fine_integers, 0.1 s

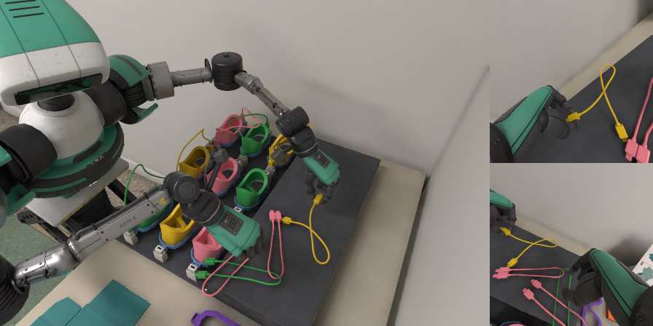R 591 4 118, 1 28 -96, 100 -2 0, 17, tips 15 25 124, 15 69 125, 7 43 74, -10 40 66, -22 39 59. L 668 239 77, 0 0 -100, -100 7 0, 3, tips 15 -35 124, 16 -61 125, 7 -44 63, -10 -41 57, -22 -41 51. Base. Camera 790 -369 740, -36 64 -67, 87 49 0
59083,435,11766,-20883,-20539,-3010,1657,1496,2451,12437,1507,6898,12534,654,4318,7378,-1024,4025,6625,-2164,3877,5914,66798,23950,7670,-21441,22933,31,277,1532,-3473,12414,1584,-6063,12542,672,-4437,6330,-959,-4119,5682,-2157,-4119,5147,0,0,0

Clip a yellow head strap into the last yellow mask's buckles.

59078,421,11769,-20885,-20540,-3007,1656,1498,2373,12444,1492,6859,12530,647,4339,7352,-1029,4029,6599,-2088,3958,5852,67044,28445,9221,-21444,22932,49,58,1717,-4578,12110,1733,-4936,12173,669,-4516,6260,-1047,-4199,5623,-2123,-4109,5131,4,-1,0
